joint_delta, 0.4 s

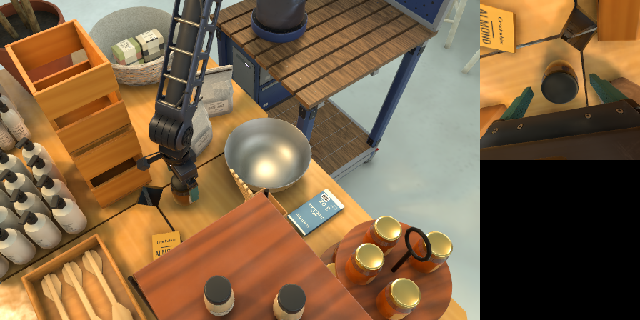R joints -31 41 -2 102 2 36 28, 766 279 829, 0 0 -100, 0 -100 0, 110. Camera 973 831 1758, -33 -46 -82, -81 59 0

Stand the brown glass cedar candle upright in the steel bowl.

R501526501499501474499500
